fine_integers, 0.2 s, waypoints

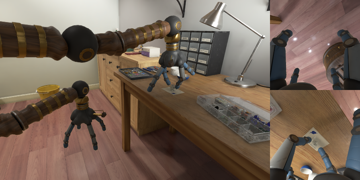R 980 -233 790, 15 -3 -99, 19 98 0, 42, tips 0 -30 179, 146 0 158, 0 31 179, -146 0 158. L 587 22 497, 0 0 -100, 0 -100 0, 195, tips 0 110 179, 110 0 179, 0 -110 179, -110 0 179. Camera 345 -670 1051, 60 70 -37, 76 -65 1
98010,-23335,79022,2871,29711,-206,4176,0,-3039,17917,14556,-50,15755,-27,3097,17924,-14591,2,15771,58652,2203,49653,-31394,9,34,19540,0,10971,17885,10982,-1,17879,-1,-10982,17880,-10983,0,17879

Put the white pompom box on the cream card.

97289,-23272,83022,2874,29715,-206,4196,0,-2998,17912,14523,-52,15788,-27,3059,17931,-14559,2,15797,58624,2169,49677,-31401,3,12,19540,0,10971,17885,10982,-1,17879,-1,-10982,17880,-10983,0,17879
